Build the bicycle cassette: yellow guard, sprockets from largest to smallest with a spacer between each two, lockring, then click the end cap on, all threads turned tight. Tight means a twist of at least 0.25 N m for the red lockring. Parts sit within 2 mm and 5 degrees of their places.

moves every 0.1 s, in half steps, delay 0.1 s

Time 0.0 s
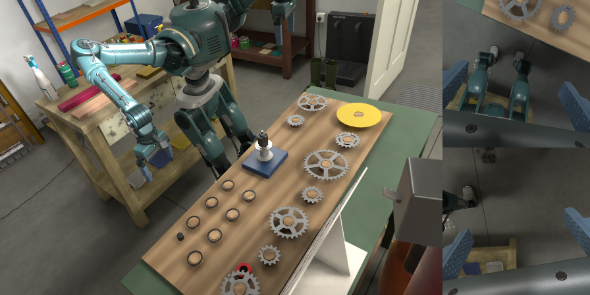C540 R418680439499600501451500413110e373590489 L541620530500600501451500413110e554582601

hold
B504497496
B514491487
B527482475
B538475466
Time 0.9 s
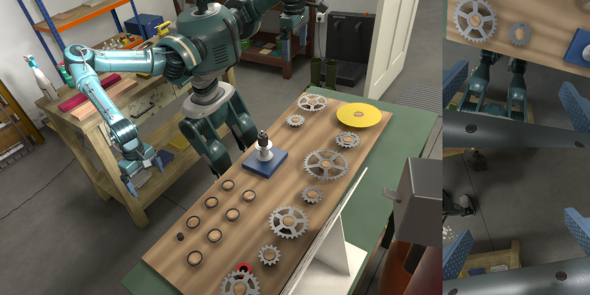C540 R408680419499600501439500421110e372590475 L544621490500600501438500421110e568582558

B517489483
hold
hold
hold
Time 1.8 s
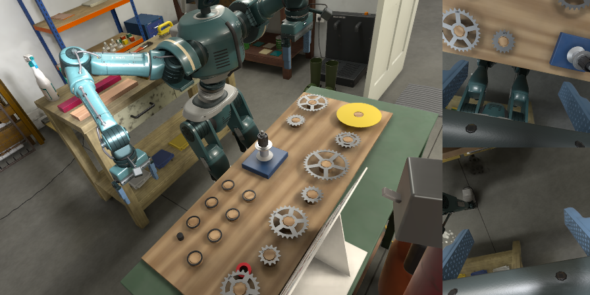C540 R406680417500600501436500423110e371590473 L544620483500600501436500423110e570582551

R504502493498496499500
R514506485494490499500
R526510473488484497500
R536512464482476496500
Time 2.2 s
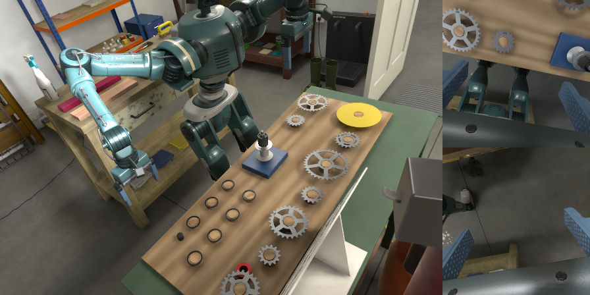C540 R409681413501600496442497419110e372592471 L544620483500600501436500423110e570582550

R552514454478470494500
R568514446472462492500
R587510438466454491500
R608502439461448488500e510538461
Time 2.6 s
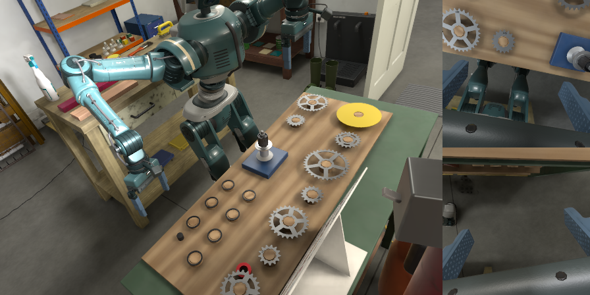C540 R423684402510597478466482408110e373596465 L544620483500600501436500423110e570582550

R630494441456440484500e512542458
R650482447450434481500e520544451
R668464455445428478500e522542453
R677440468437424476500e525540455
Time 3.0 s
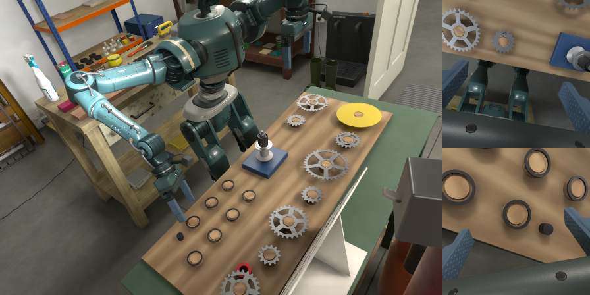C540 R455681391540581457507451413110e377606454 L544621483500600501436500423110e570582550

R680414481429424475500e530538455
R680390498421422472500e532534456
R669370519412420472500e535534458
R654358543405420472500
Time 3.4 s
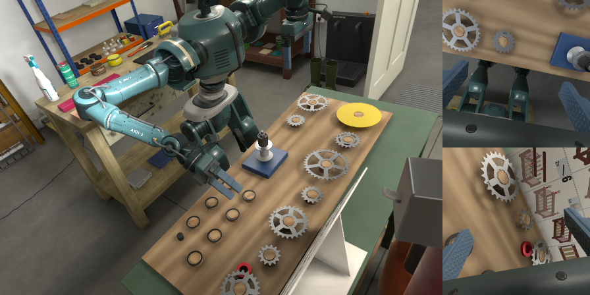C540 R493659390580542457530410468110e384614445 L544620483500600501436500423110e570582550

R638354573398420471500
R619360601396422471500
R596374627394422470500
R574396646391422471500e552512461
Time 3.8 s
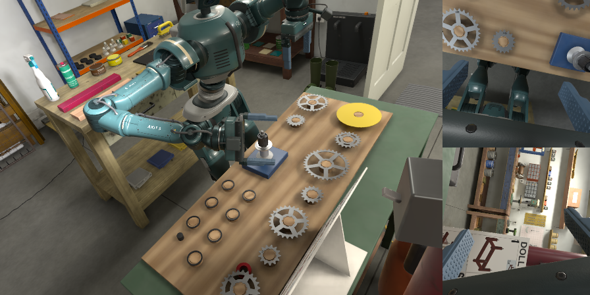C540 R520629411600502497503415552110e394619436 L544620483500600501436500423110e570582550

R549426657391422471500e557502465 Le501496503
R526458657390422473500e559498466
R505488644392424474500e559494468
R491516626395426476500e557490472
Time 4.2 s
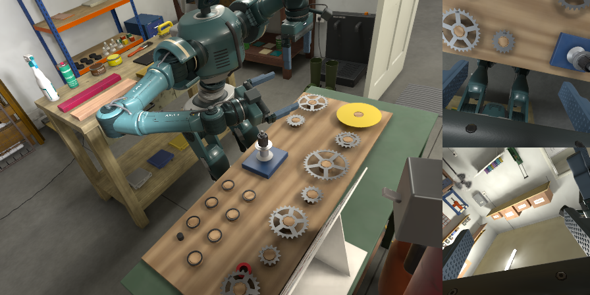C540 R527619444584503554447482583110e407619429 L544620483500600501436500423110e570581551

R479534600399428481500e559484477
R471548571403430485500e559478480
R469556539407434490500
R469556512412438495500
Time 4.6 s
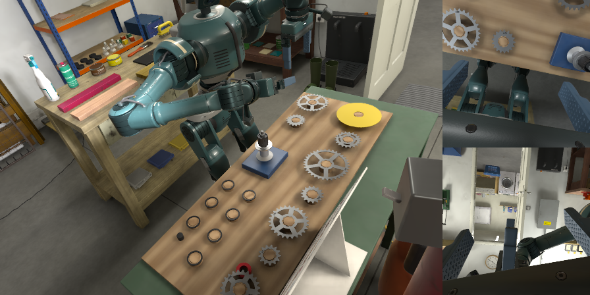C540 R521628461550545574414538535110e419614425 L544620483500600501436500423110e570581551

R470550488418442499500
R472538469423448502500
R477526458429454505500
R479514450435460510500
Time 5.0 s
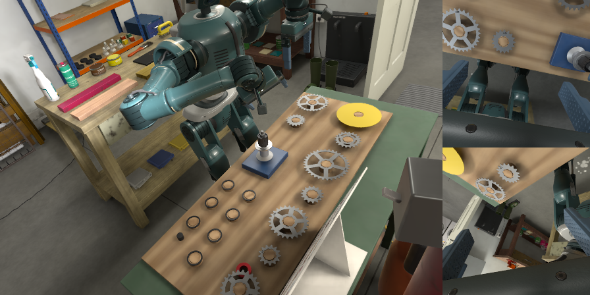C540 R515636455523583551412540474110e429608423 L544620483500600501436500423110e570581551

R484504446443466512500
R487496448449472511500
R489490453455476512500
R490486459463482510500
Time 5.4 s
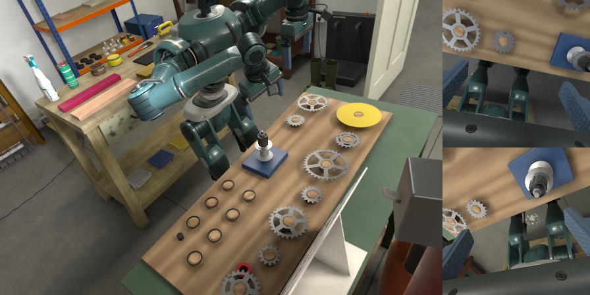C540 R512636444507598519420516443110e436602424 L544620483500600501436500423110e570581551

R491484464470488510500
R492486474477490507500
R496488483485494505500
R498494492492498502500
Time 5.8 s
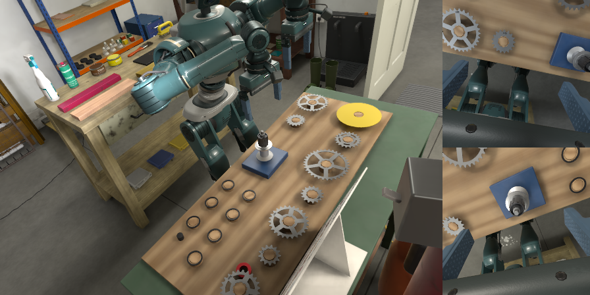C540 R510633438500600501424501435110e439599424 L544620483500600501436500423110e570581551

R499498497
hold
hold
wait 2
R511506505500500500460 L512508503500500500460
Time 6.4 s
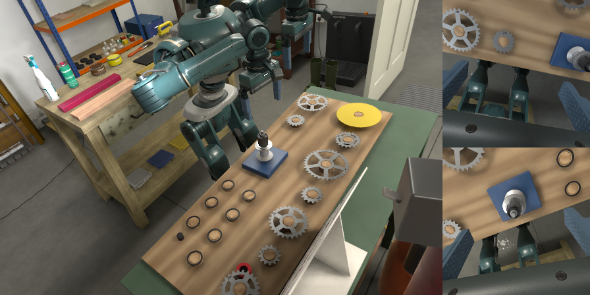C540 R510632437500600500424500435110e439599425 L544620483500600501436500423110e570581551

R526514511499500502460 L528518508500502500460
R551526524499500502460 L552534515500504500460
R570536536500500500460 L572546521500504500460
R581542540500500500460 L587556523500504500460
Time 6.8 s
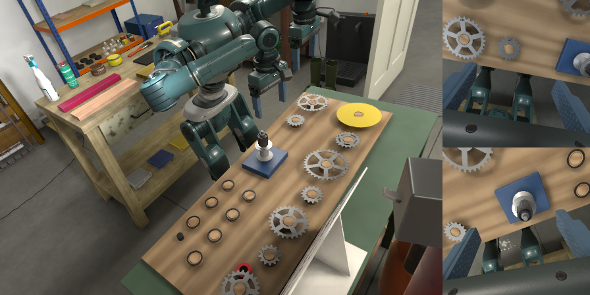C540 R520638442500600500424500435083e449599425 L554627486500600501434500425082e575586556

R584544542500500500460 L590558525500506500460
R588544544501500498460 L590560525500506500460
R588546544501500498460 L590560525498506499460
R586546543500500500460 L590560525498506499460
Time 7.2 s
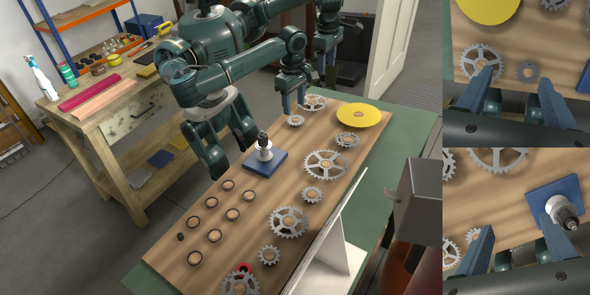C540 R539647451500600500424500435047e467602429 L573640491499600500431500428046e583595565

R589546543500500500460e582512539 L591560528501504498460
R589546543501500498463 L590558525501504498463
R586546543 L590558525500506500500
R586546543 L590560525500506500500
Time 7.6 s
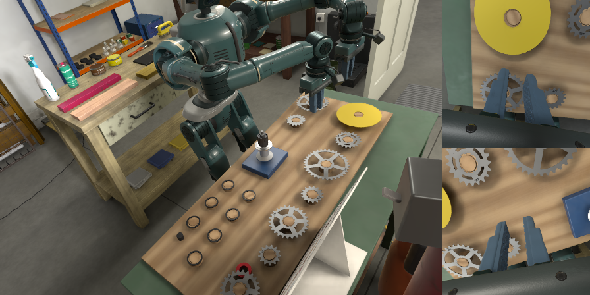C540 R558658461499600500424500435011e486606439 L593653497499600500428500430010e586603571

R587546542 L589560527498506499500
R585552541 L586564524498506499500
R581560540 L584570523501504498500
R569568533 L570576520501504498500
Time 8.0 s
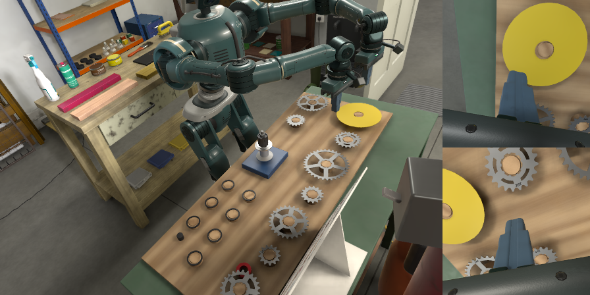C540 R576669470500600500424500435000e502612455 L612667503499600500425500433000e588611573

R554572523500500500500 L554578515
R531560514 L533566508e499522494
R515542507 L514546504e499514497
R504522498 L503522499
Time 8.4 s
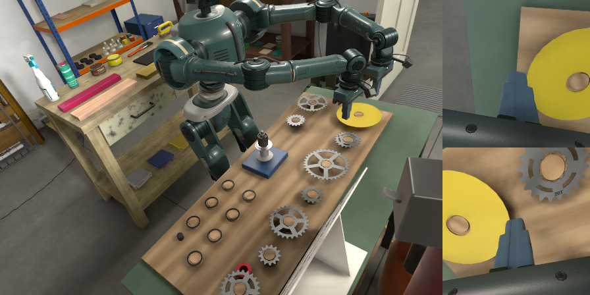C540 R584682474499600500424499435000e509620467 L620682505500600500425500434000e588617572

hold
R500500500
hold
L500498500500502500500
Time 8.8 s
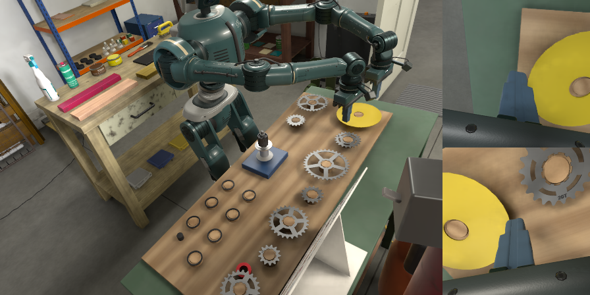C540 R584683474500600500424500435000e509621467 L620682505500600500425500434000e588617572

L500500500
R498506499 L497506501
R495518497 L491518499
R493530496 L491528499
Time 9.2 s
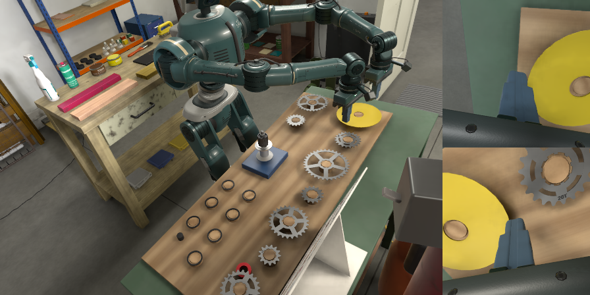C540 R583684474500600500424500435000e509621467 L619684505500600500424500435000e588618572

R497534498 L494534499
R500530500 L497528498
R502520501 L497518498
R505508503 L495508497
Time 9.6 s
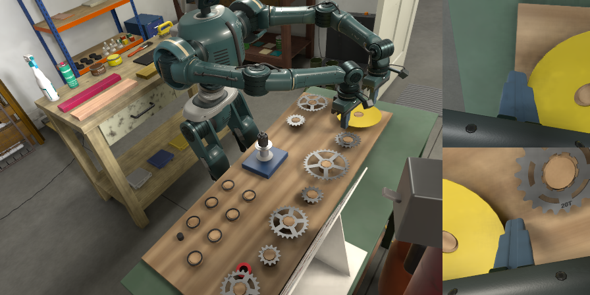C540 R583690474500600500424500435000e509625467 L618690505500600500424500435000e588621572

R507504507 L490502494
R507502507 L491500492
R504500505
R504494505 L496494495
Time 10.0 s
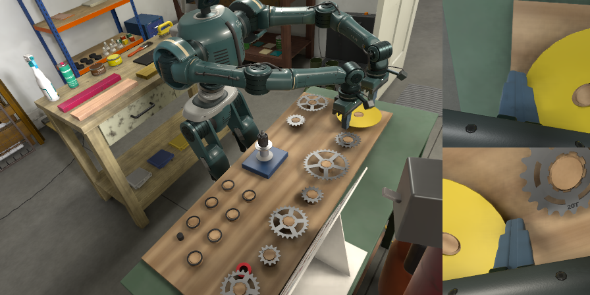C540 R584691474499600500424499435000e510625470 L617690504500600500424501435000e588621571

R504482505 L496482495
R498460503 L490462494
R487440499 L480440490
R469432490 L460432480
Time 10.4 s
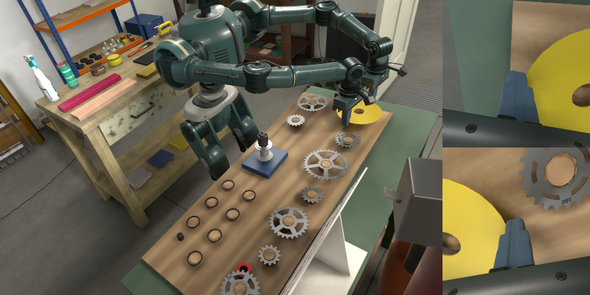C540 R583683474499600499424499435000e509621466 L616683504501600501424501435000e588617572

R445436478 L437438469
R427442469 L419446460
R416448465 L408450455
R411452465 L403452455
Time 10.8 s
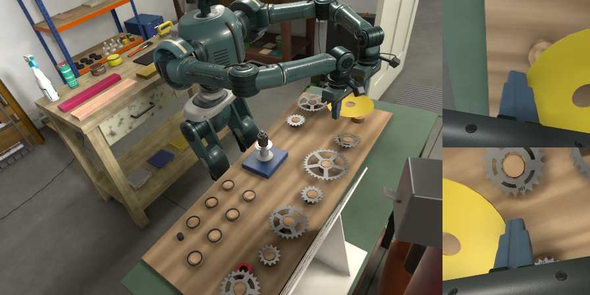C540 R568672467499600499424499435000e496613447 L601671497501600501424501435000e587611569

R411452465501498498500 L403452455
R411452465 L402454454e484470465
R411452465 L401454455e481466462
R410456463e409474454 L401456455
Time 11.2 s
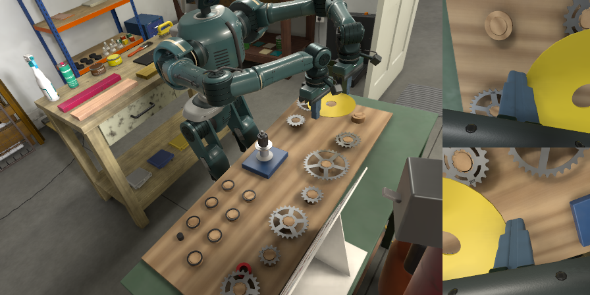C540 R548662458500600499425499434000e477608433 L581661488501600501424501435000e584605562

R409462461 L399462454498500503500
R407470460 L395470452
R405478460 L394478451
R403486459 L394486451
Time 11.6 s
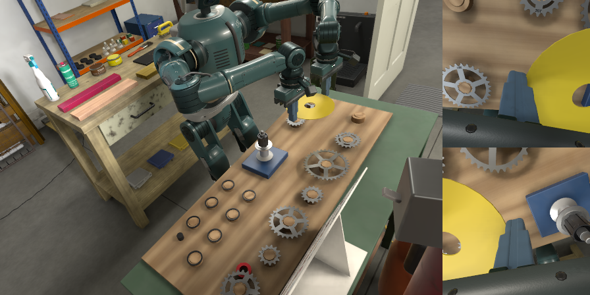C540 R528656449500600499424499434000e457605425 L561655478501600501425501434000e578601550

R403492459 L394492451
R403496459501500498500 L394496451
R404498458 L392498450
R407500460e397510507 L394500454
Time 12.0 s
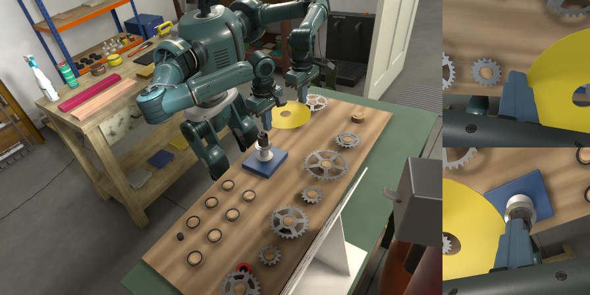C540 R504655437500600500424500435000e434608423 L537654467501600501425502434000e568600537

R416500465e407506514 L404500458
R436508475 L427508467
R460520485 L451520477
R483528494 L473528486
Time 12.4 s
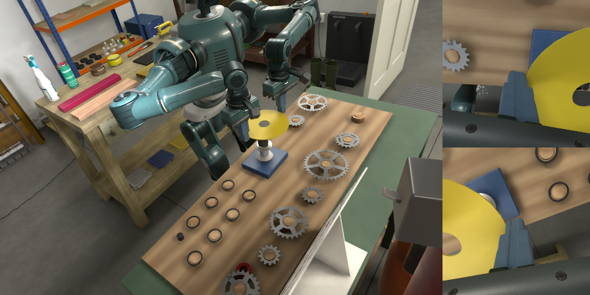C540 R492658432500600500424500435000e418610426 L525657462501600501425502434000e558601528

R497530501500500500500 L487530494
R502522504 L492522498
hold
hold
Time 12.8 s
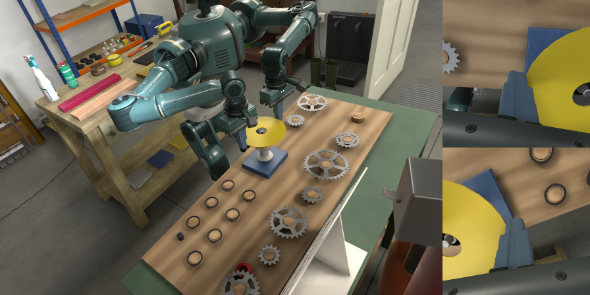C540 R491661432499600499424499435000e417612426 L524661462501600501425501434000e558604527

hold
R505508503 L496508495
R505516503 L497516493
R505518503 L497518493
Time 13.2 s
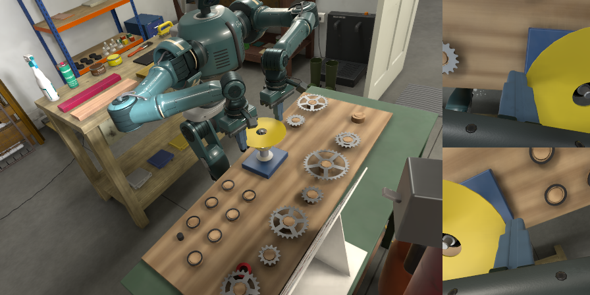C540 R491664431499600499424499435000e417612426 L525663461501600501425501434000e558605527

R505518503 L496516495
R507516504 L495516497
R507516504 L495518497
R504522505 L495522497
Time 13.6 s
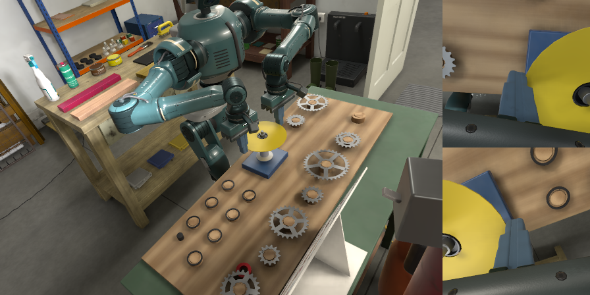C540 R492668431499600499424499435000e417613426 L525667461501600501425501434000e558606527

R504528505 L495528497
R504530505 L493528496
R504528505 L493526496
R504520505 L495520497
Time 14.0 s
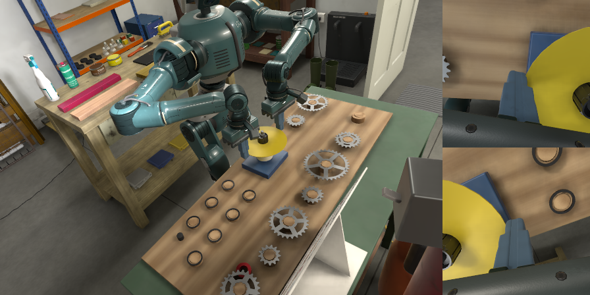C540 R491673431499600499424499435000e417615425 L525673461501600501425501434000e559610526

R505512503 L496512495
R503504502 L497506498
R498500499 L500502500
R493500496 L506500506
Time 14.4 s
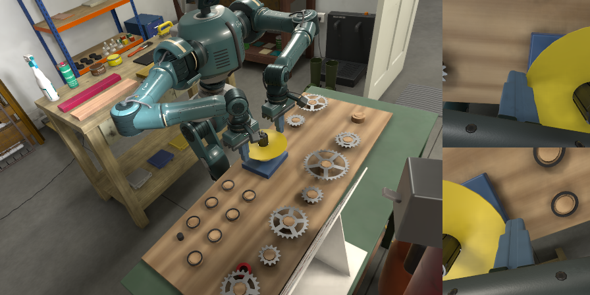C540 R491675431500600500424499435000e417616426 L525674461501600500424501435000e559610527

R486500489 L513498513
R482494480 L519494519
R477490472500500500540 L528492527500500500540
R471488463500500500540 L549488539500496500540
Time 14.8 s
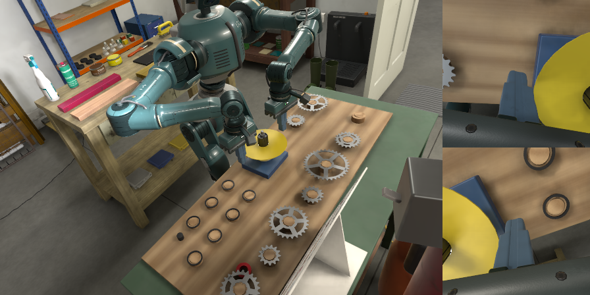C540 R488674427500600500424500434000e412616427 L529673466500600500424500435000e564610531

R466488460500500500540 L574488548500490500540
R476492474500500500540 L594494541500484500540e552490560
R491498488500500500540 L604504533500478500540e544494555
R498502496500500500540 L608508526500476500540
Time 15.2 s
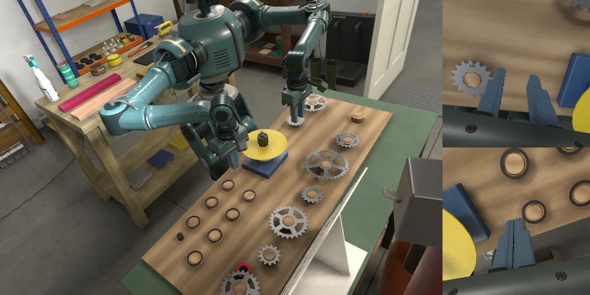C540 R483672421500600500424500434013e408616429 L550672475500600500434500425041e575608543

R498502499500500500540 L609508525500476500540
R500500500499500502539 L608506526500476500540
L610506527500474500540
R502500501500500500500 L611508526500474500540
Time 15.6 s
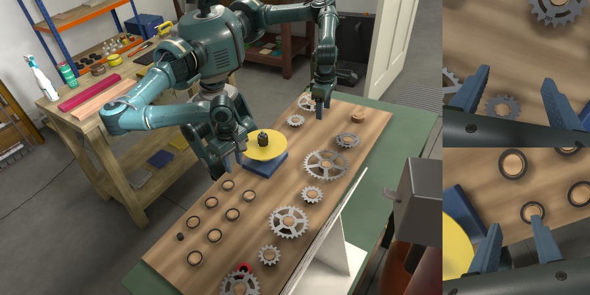C540 R483672421500600500424500434045e408616429 L571674480500600499447499415072e581609554

R500500500 L608508526501476498536
L608508526501476498500
L606508525500476500500
L600512524500476500500
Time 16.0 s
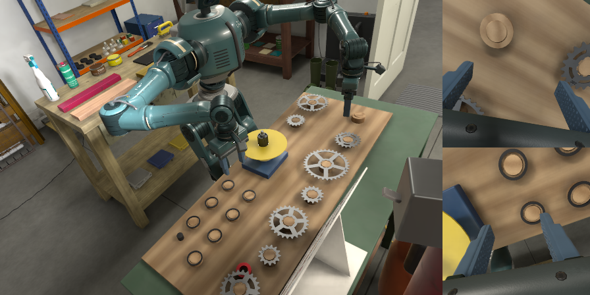C540 R483672421500600500424500434057e408616429 L594675486500600500464499407108e584612560

L585514522500480500500
L557520514501486498500
L529522506
L509514501500498500500
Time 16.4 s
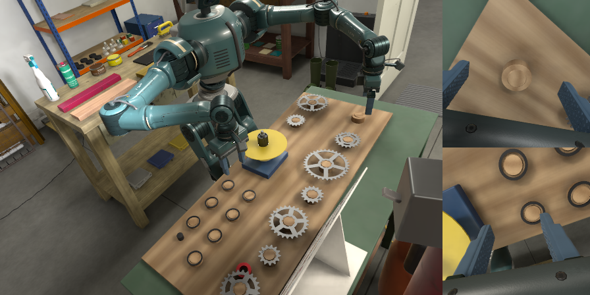C540 R483672421500600500424500434057e408616429 L608679490500600500474500403108e584615560

hold
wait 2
L500500500
hold
B500497500
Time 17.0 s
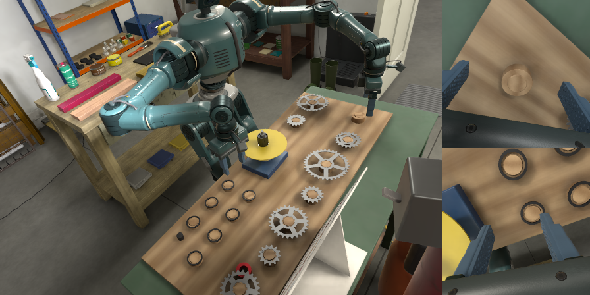C540 R483672421500600500424500434057e408616429 L608680490500600500475500403108e584615560

B500493500
B500488500
B500485500
B500482501
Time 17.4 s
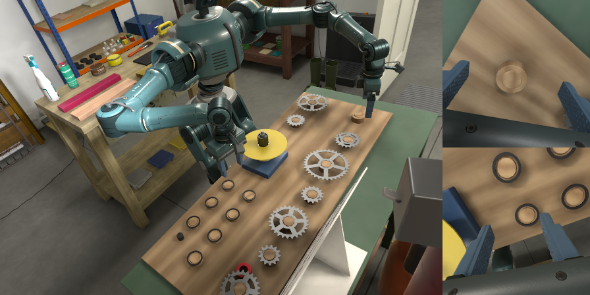C540 R479672417500600500424500434057e405616425 L604680485500600500475500403108e581615556

B500479501
B500475500
B500472500
B500470501
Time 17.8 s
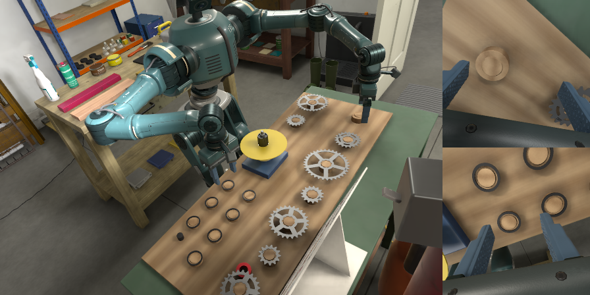C540 R473672410500600500425500434057e398616417 L598680478500600500475500403108e575615548

B501468501
B501466500
B500465500
B500463501
